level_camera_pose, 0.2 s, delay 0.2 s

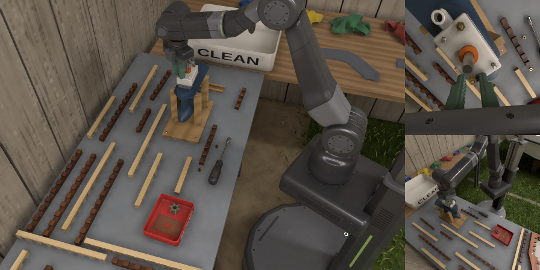R -79 854 1064, 0 100 0, 68 0 -73, 20. Base. Camera 1115, 0 74 67, 100 0 0
R480714516500600500568500427020 B500500500

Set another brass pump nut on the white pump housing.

R480713516500600500568500426025
